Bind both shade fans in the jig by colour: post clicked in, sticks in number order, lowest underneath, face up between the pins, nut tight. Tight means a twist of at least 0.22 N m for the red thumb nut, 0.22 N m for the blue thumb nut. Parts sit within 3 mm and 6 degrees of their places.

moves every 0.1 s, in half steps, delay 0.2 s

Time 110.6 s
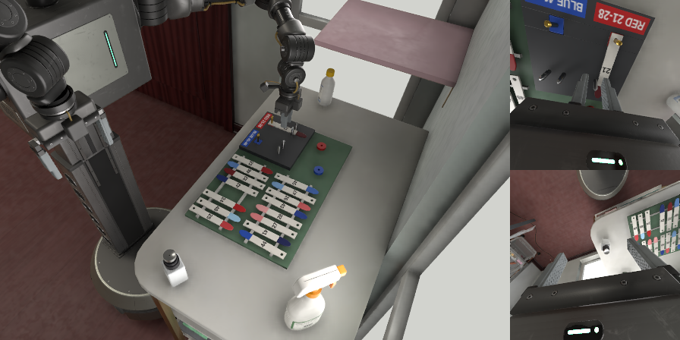C550 R412637375500600500563500577110e370556328 L528717482501600500550500587024e515623532

L471498365
L469500367
L471500367
L473500365
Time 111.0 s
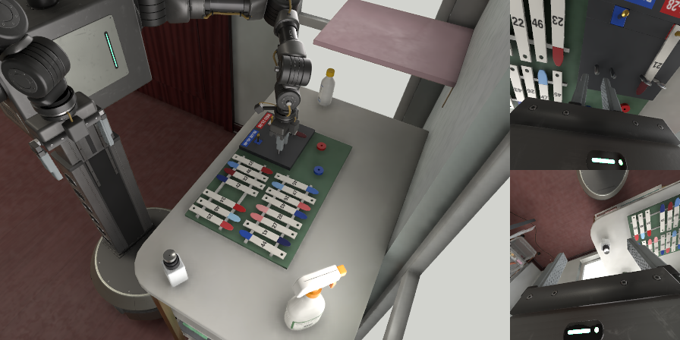C550 R412637374500600500563500577110e370556329 L523717454500600500550499587024e521625505

L473500367e488504370
L471500367e478502371
L471498367e468504373
L472500369e458502372
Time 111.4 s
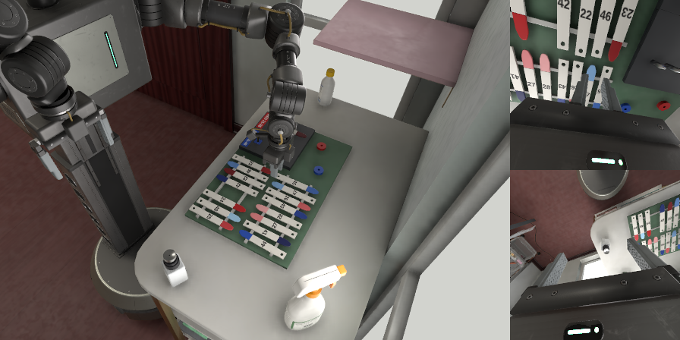C550 R413637374500600500563500577110e371555328 L517717425500600500550499587024e518626477

L474502373
L476510385500500500500
L479528409
L487546435498500500500
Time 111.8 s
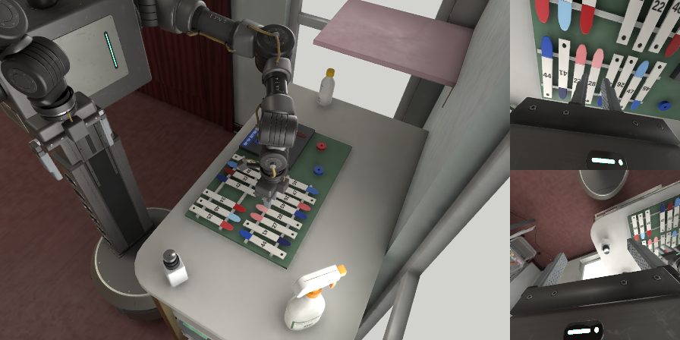C550 R412637374500600500563500577110e370556329 L512718397500600501550499587024e507628450

L494546468
L500534492
L502520500
hold
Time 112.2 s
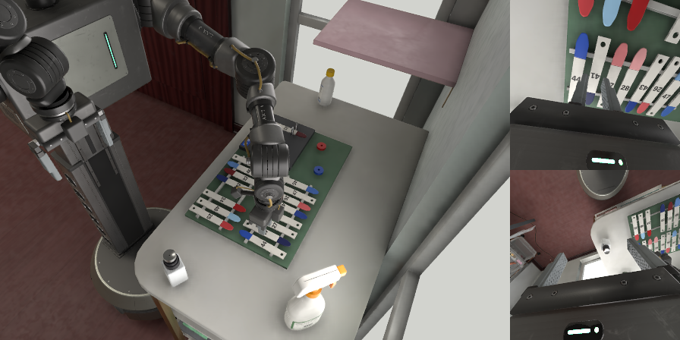C550 R412637374500600500563500577110e370556329 L509726385500600500550500587024e499634440

hold
hold
L500506502
L502514502
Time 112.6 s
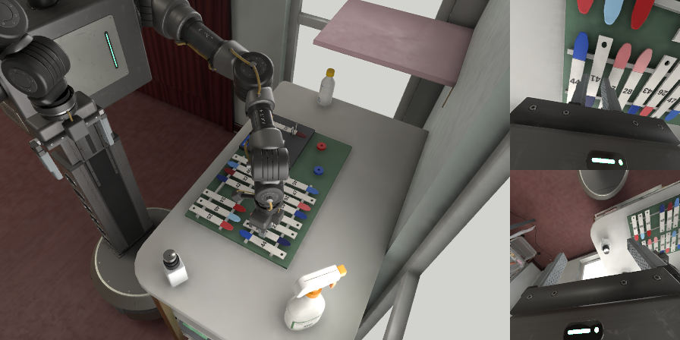C550 R412637374500600500563500577110e370556329 L509728385500600500550500587024e499634440

L502516502
L500512500
L500506500
L500502500
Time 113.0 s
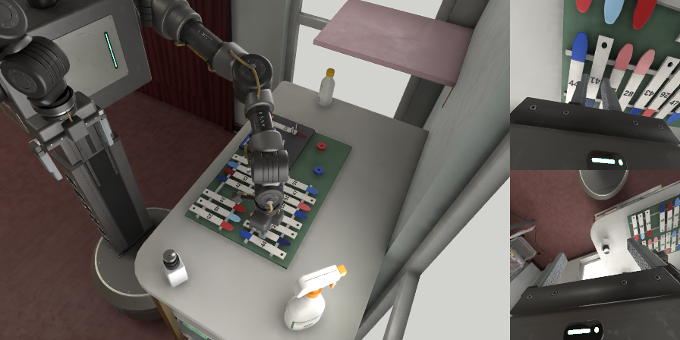C550 R412637374500600500563500577110e370556328 L509730385500600500550500587024e498636439

hold
hold
L500500502500500500495
hold
hold
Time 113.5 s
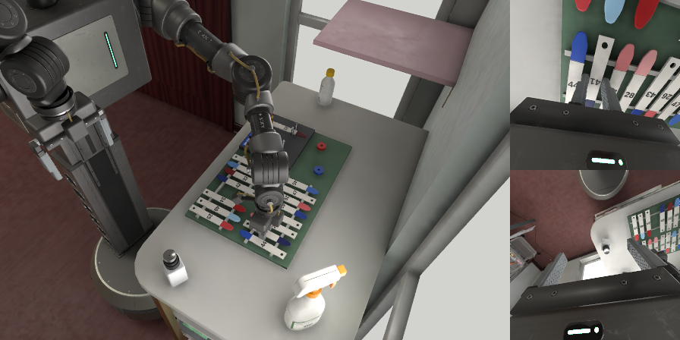C550 R412637374500600500563500577110e370556329 L509731385500600500550500587024e498636439

hold
L498500500500500500495
hold
L500498500500500500495
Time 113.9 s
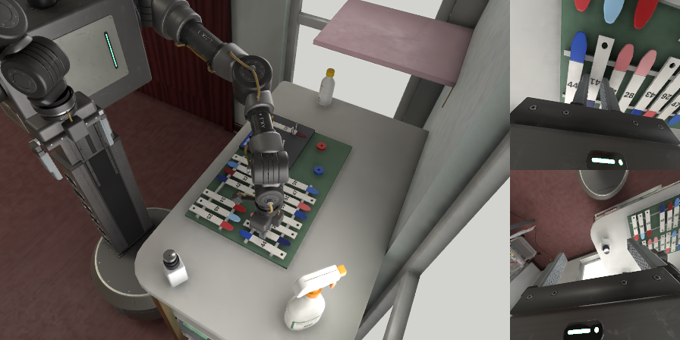C550 R412637374500600500563500577110e370556329 L509731385500600500550500587020e498636439

L502486500
L500470504
L503448520
L504434542e547454550
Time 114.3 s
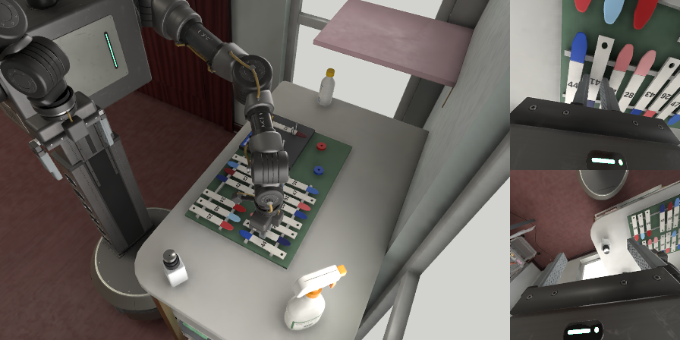C550 R412637374500600500563500577110e370556329 L509729385500600500550500587020e499635440

L508444576e560458579
L511466606
L514486625
L517496635e550480626
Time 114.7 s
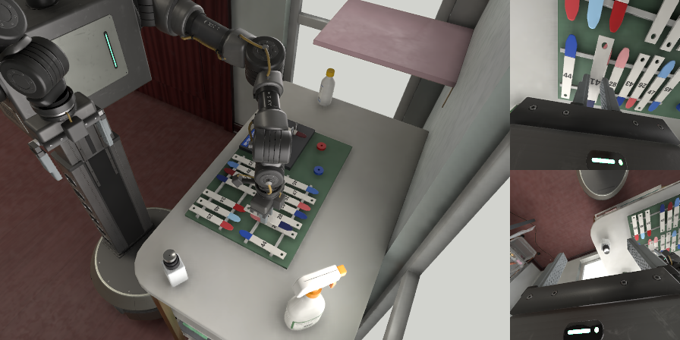C550 R412637374500600500563500577110e370556328 L510717397501600500550500587020e511627457

L515500641e540478628
L513500640e530482629
L511502640
L513500638
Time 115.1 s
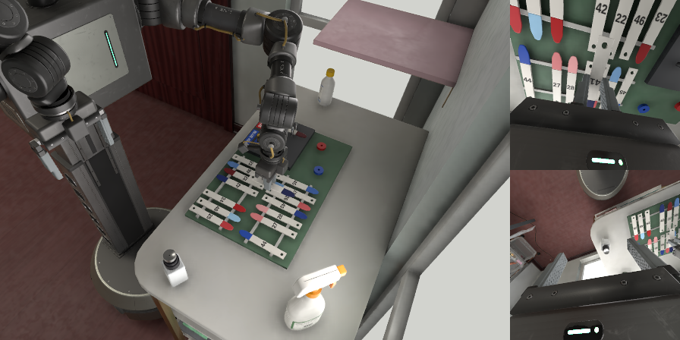C550 R413637374500600500563500577110e371556328 L514716426500600499550500587020e520623484

L515498635
L512502628
L511502606
L508502578e485488571
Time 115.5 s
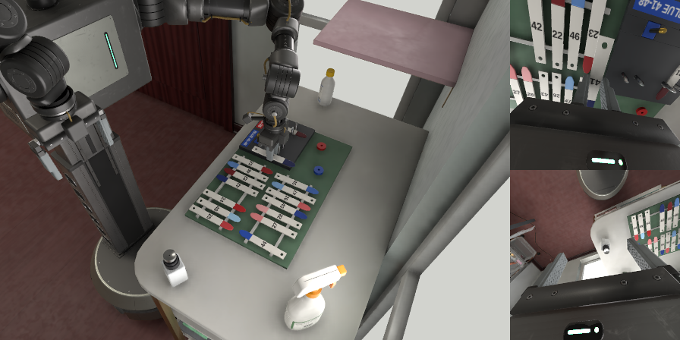C550 R412637374500600500563500577110e370556329 L516716455500600500550500587020e520623513

L504506546e490494541
L503512518
hold
L500502500
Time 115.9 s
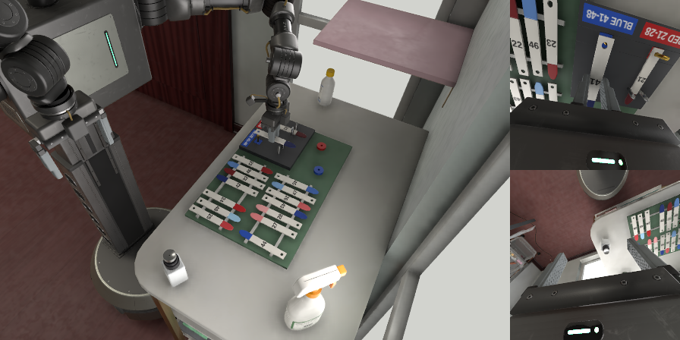C550 R412637375500600500563500577110e370556328 L518717470500600500550500587020e518622524

hold
hold
L498504500
L498508500
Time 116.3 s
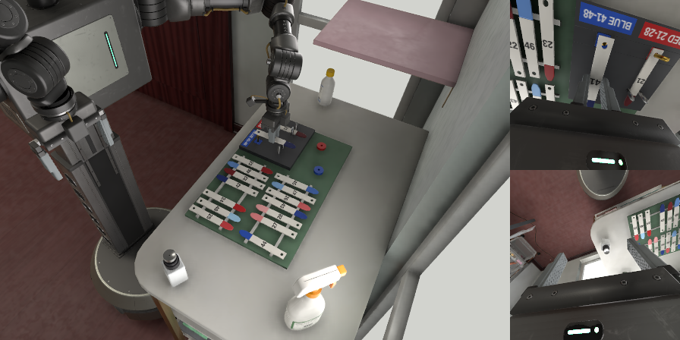C550 R412637374500600500563500577110e370556328 L518718470500600500550500587020e518622524

L500514500
L500518500
L500524500
L500528500
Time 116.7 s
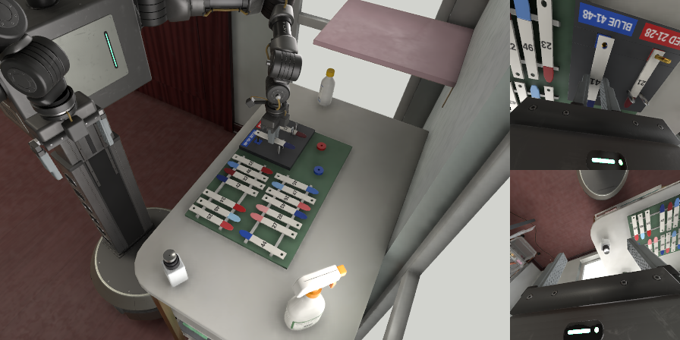C550 R412637374500600500563500577110e370556328 L518720470500600500550500587020e518624524

L500530500
L500528500
L500522500
L500512500
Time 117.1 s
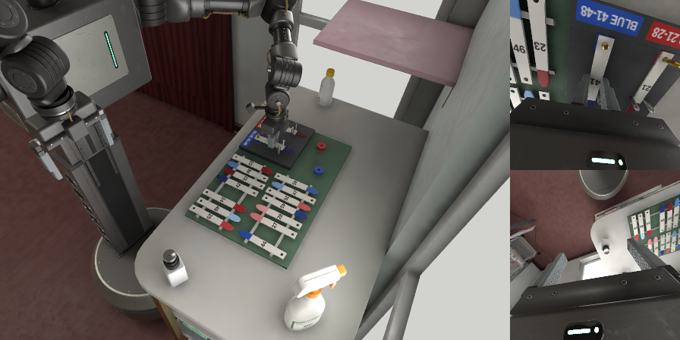C550 R412637374500600500563500577110e370556328 L518726470500600500550500587020e518627522

L498506500
hold
L500500500
hold
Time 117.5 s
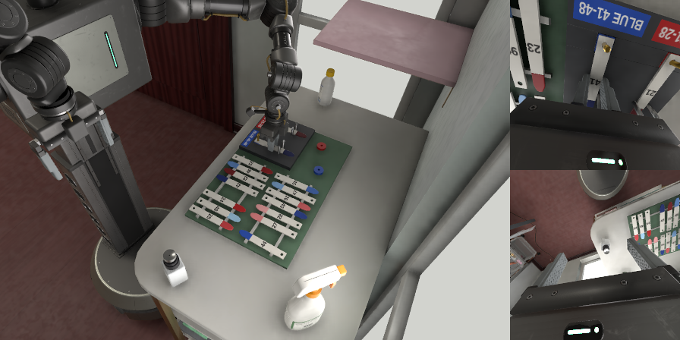C550 R412637374500600500563500577110e370556328 L518729470500600500550500587020e518628522

L500500500500500500510
L500500500500500500506
hold
hold
L500498500
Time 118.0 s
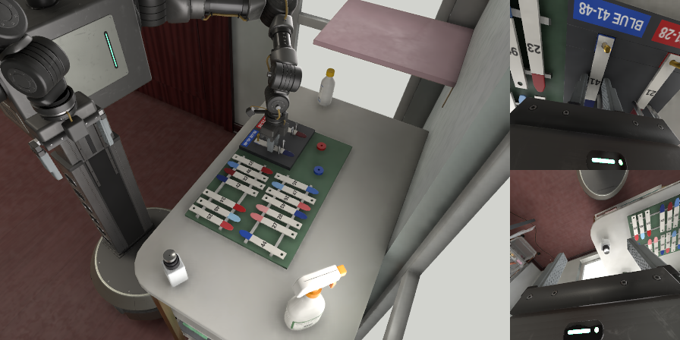C550 R412637374500600500563500577110e370556328 L518729470500600500550500587026e518628522

L500488500
L500474500
L500456500
L498446498500502500500
L494456494500520500500e502472502
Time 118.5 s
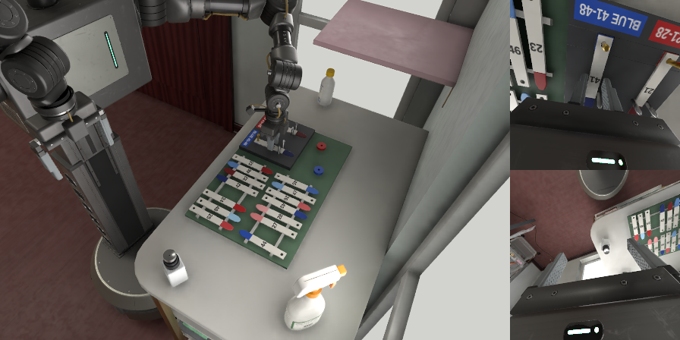C550 R412637374500600500563500577110e370556328 L518725470500600500550500587026e518626523

L489474487500542500500e505478486
L483488473500570500500
L476498463502590500500
L470500453502602500500
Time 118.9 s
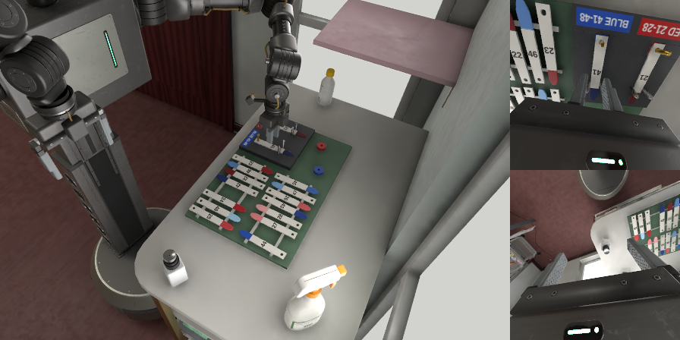C550 R412637375500600500563500577110e371556328 L516717468500600500567500574026e519621521

L463500448500604500500
L461500446500604500500e509498435
L461500448500604500500e507496432
L463500446500604500500e505496432
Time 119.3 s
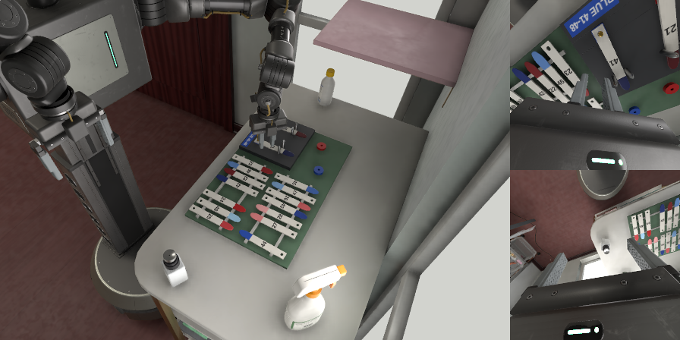C550 R412637374500600500563500577110e371555328 L509717458500600500600500508026e521622509

L461500446498604500500e503494436
L461498448500604500500
L461500448500604500500
L463500446500604500500
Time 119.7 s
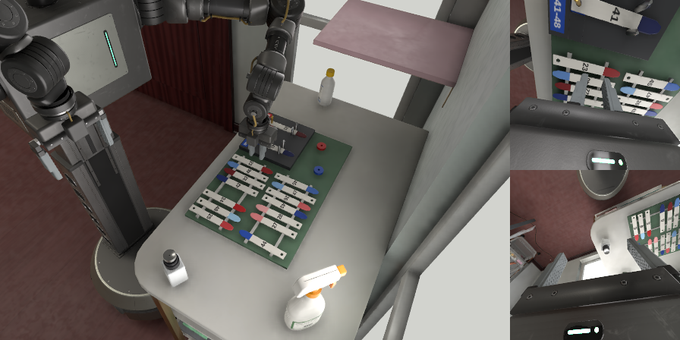C550 R412637374500600500563500577110e371556328 L501717447500600500577500436026e521621494

L463500448500604500500
L465504450500604500500e491494436
L470512455500602500500e487498437
L476530467500586500500e488516453
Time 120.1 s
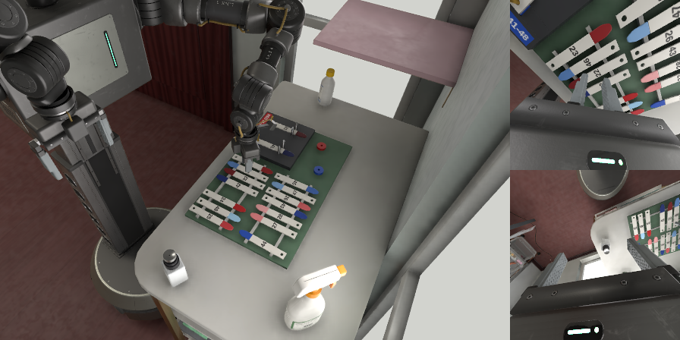C550 R412637374500600500563500577110e371555328 L493717435500600500509500400026e520620480

L481546477498566500500e488530467
L491544488498540500500
L498532498
L500516500
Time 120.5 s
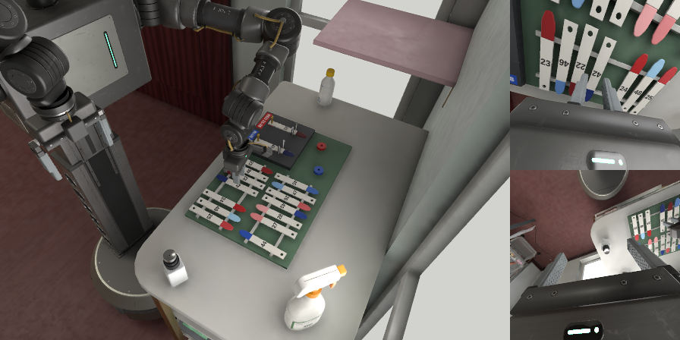C550 R412637374500600500563500577110e370556328 L489724428500600500453500412026e517625471

L500506500500500500500
L500500500
hold
hold
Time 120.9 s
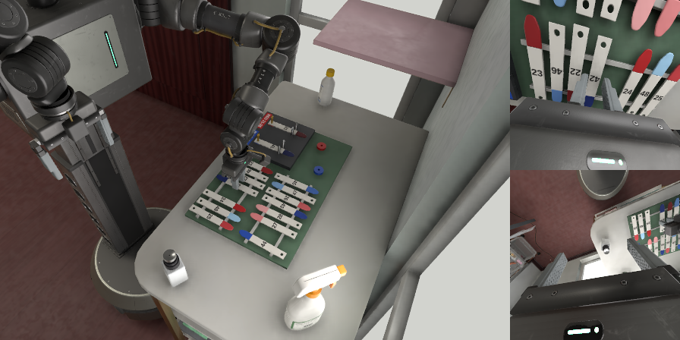C550 R412637374500600500563500577110e370556328 L489728428500600500450500413026e517627471

L500506502
L500514502
L500516500
L498512500
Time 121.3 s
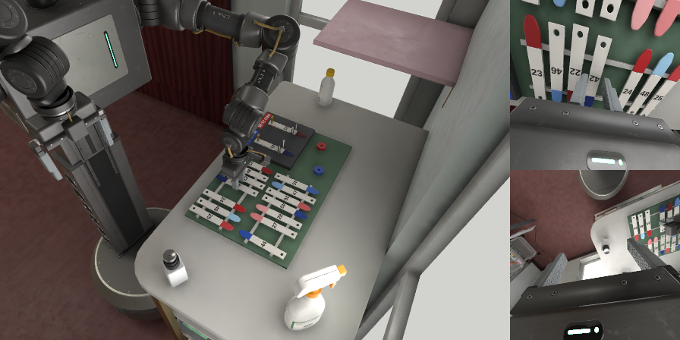C550 R412637374500600500563500577110e370556328 L489729428500600500451500413026e517628471

L498506500
hold
hold
hold
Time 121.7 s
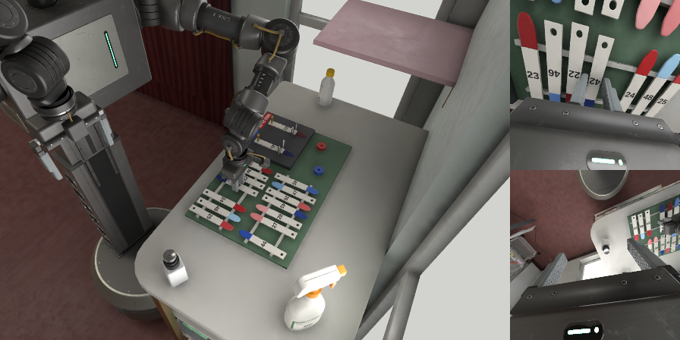C550 R412637374500600500563500577110e370556328 L489731428500600500451500413026e517629471

L500500500500500500495
hold
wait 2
L500500500500500500495
hold
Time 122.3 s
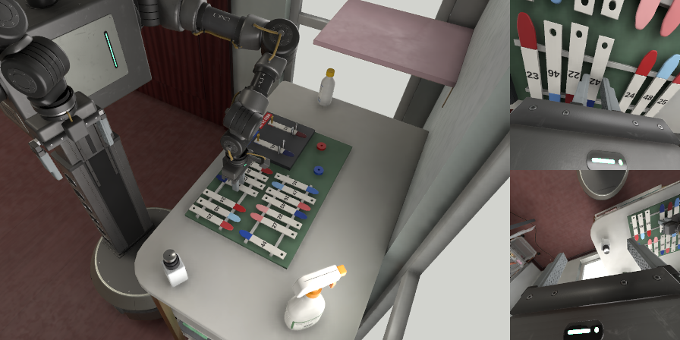C550 R412637374500600500563500577110e370556328 L489731428500600500451500413021e517629471

L500500500500500500495
L500500500500500500504
L500494500
L500482502
L502464504500490500500
L506444510500472500500
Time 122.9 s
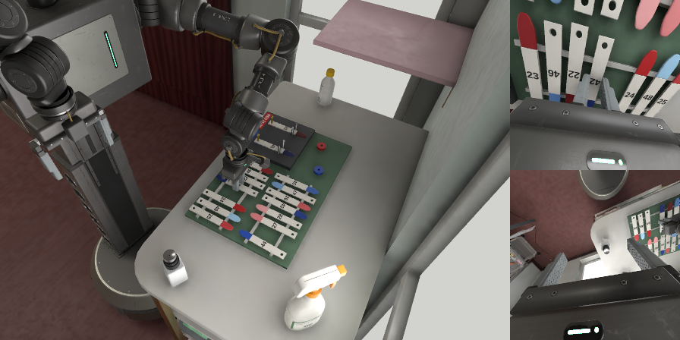C550 R412637374500600500563500577110e370556328 L489730428500600500451500413020e517628471

L513440519500446500500
L521452529500420500500e512468539
L528470541500406500500e513478551
L534486548500400500500
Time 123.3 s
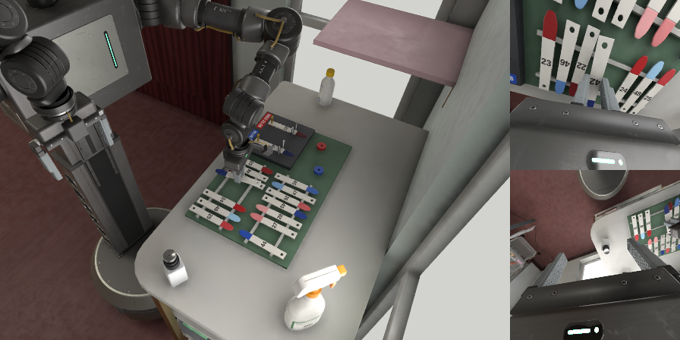C550 R412637374500600500563500577110e370556328 L491719431500600500478500402020e519621478

L535498550500398502500
L537502552500398502500
L537500552500398500500
L537500552500398500500e501498564
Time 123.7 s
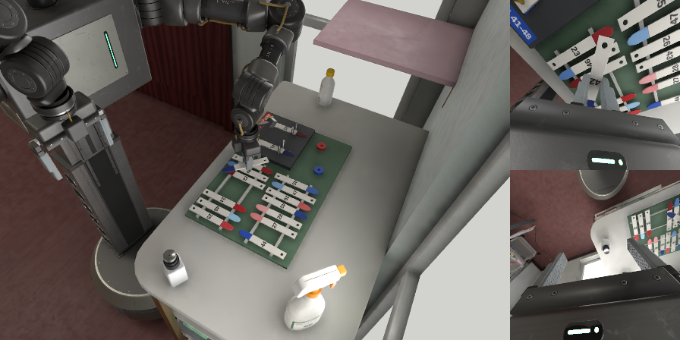C550 R412637374500600500563500577110e370556328 L498716441500600500550500413020e521621492

L535500552500398500500
L537500552500398500500
L537500552502398500500
L537500552500396500500
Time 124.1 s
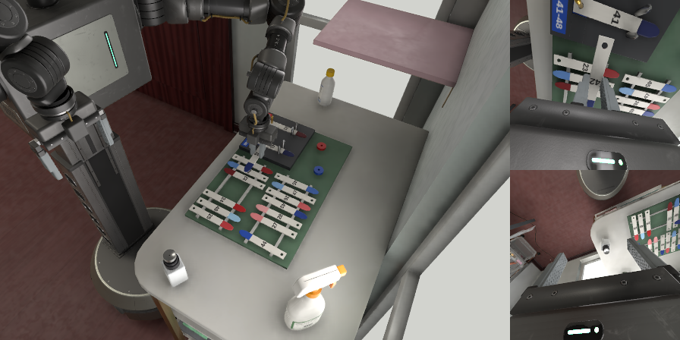C550 R412637374500600500563500577110e370556328 L505716453500600500596500471020e521621507

L535500550500398500500e491498559
L532500548500400500500e491492555
L530498541500406500500
L522500531500416500500
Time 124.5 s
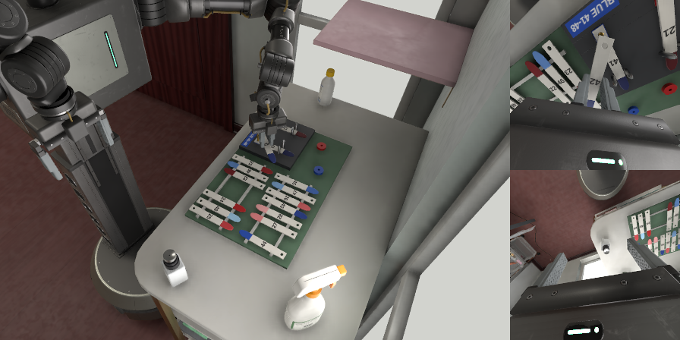C550 R412637374500600500563500577110e370556328 L513716464500600500589500546020e519621519

L513504521500438500500
L506510510500466500500
L504510502500486500500
L500506500
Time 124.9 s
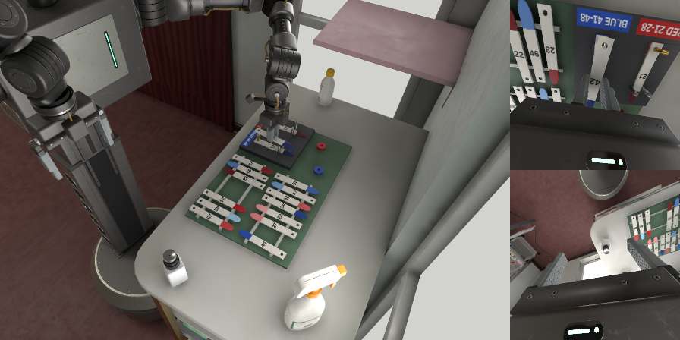C550 R412637374500600500563500577110e370556328 L517717470500600500552500585020e518622524

hold
hold
hold
L500504500
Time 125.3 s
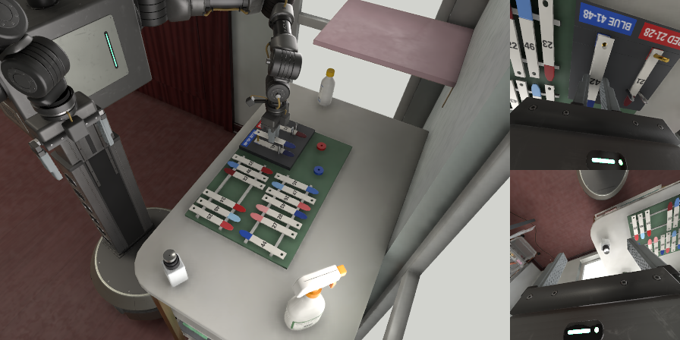C550 R412637374500600500563500577110e370556328 L518718470500600500550500587020e518623524

L500508500
L500514500
L500518500
L500522500
L500524500
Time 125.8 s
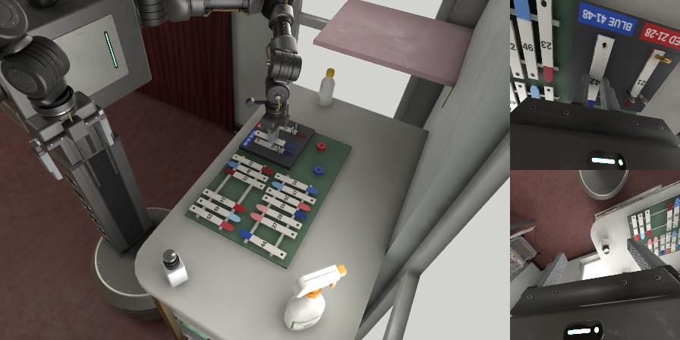C550 R412637374500600500563500577110e370556328 L518720470500600500550500587020e518624524

L500526500
L500524500
L498518500
L498512500
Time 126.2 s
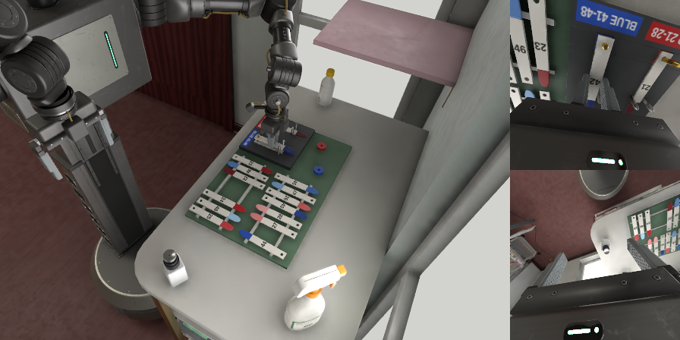C550 R412637374500600500563500577110e370556328 L518726470500600500550500587020e518627523

L500506500
hold
hold
hold
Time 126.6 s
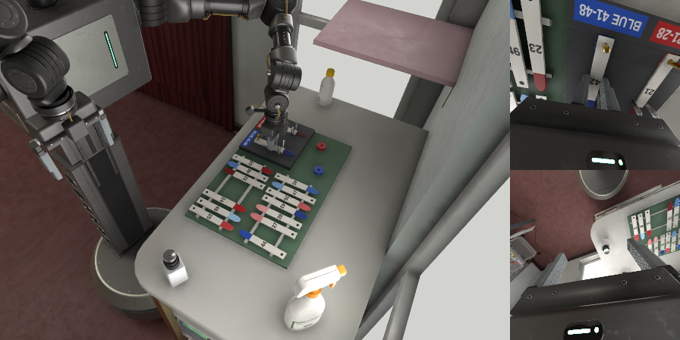C550 R412637374500600500563500577110e370556328 L518728470500600500550500587020e518628522

L500500500500500500510
L500500500500500500505
hold
hold
L500494500
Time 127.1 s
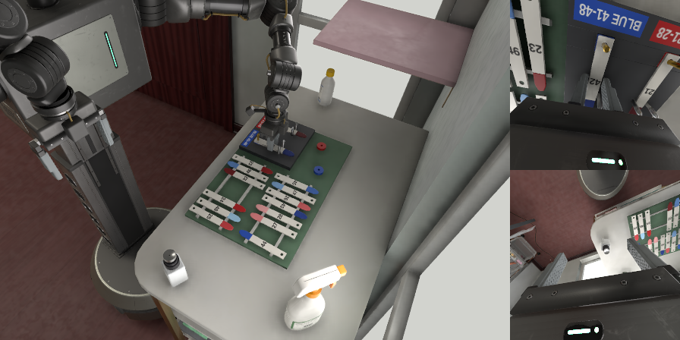C550 R412637374500600500563500577110e370556328 L518728470500600500550500587025e518628522

L500482500
L500466500
L500450500e502466506
L500452490e504472496
L501470472e507486480
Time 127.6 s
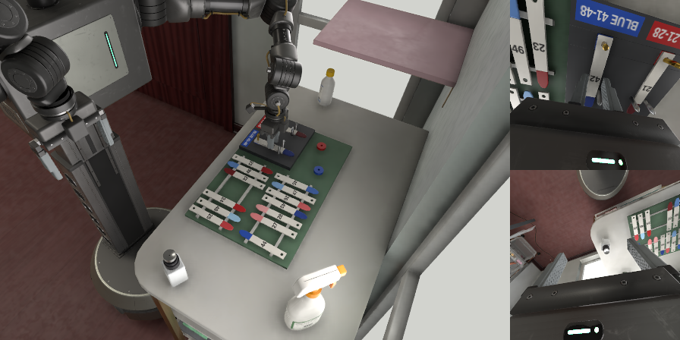C550 R412637374500600500563500577110e370556328 L518723470500600500550500587025e518624524

L503488444e513494445
L508496416
L511498389
L510500375500502500500
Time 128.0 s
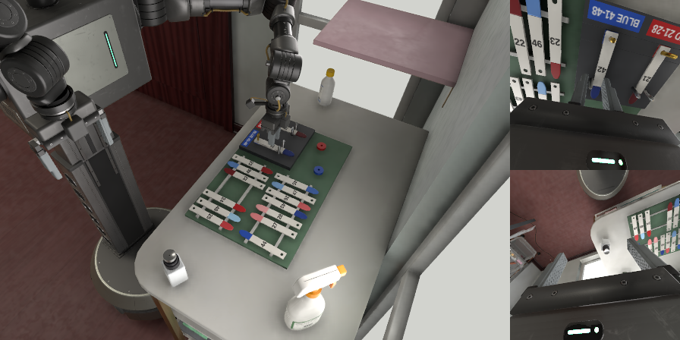C550 R412637375500600500563500577110e370556328 L518717462500600500550500587025e520622513

L510500371
L510500371
L510502377
L508506381
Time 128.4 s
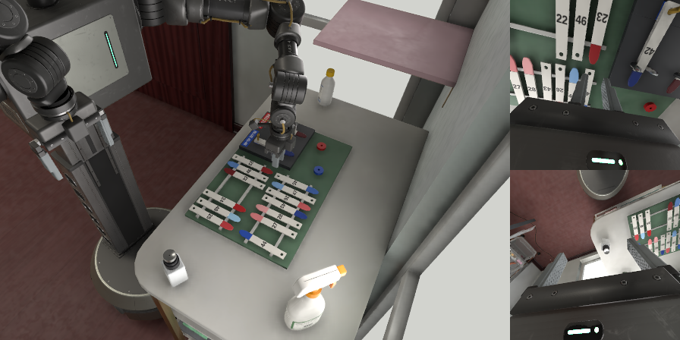C550 R412637374500600500563500577110e370556328 L521717435500600500550500586025e521624487

L507520402500502500500e471510397
L506540428
L504546458
L501540484
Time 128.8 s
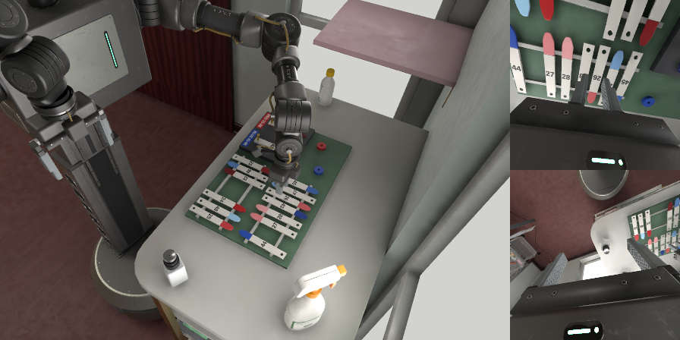C550 R412637374500600500563500577110e370556329 L523720412499600501551500586025e515627464

L502526500
L502510502
hold
hold
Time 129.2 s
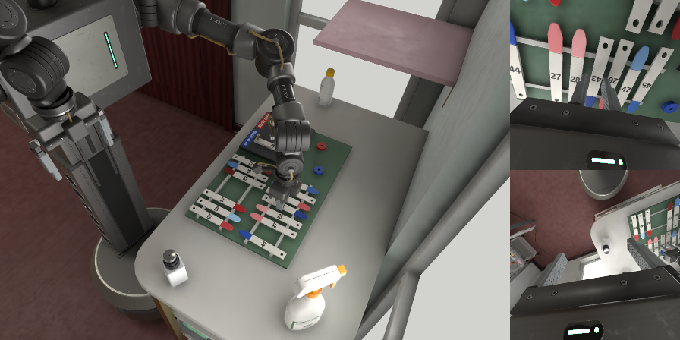C550 R412637374500600500563500577110e370556329 L523727408500600501551500586025e513631461

hold
L500508500
L502514502
L502516502
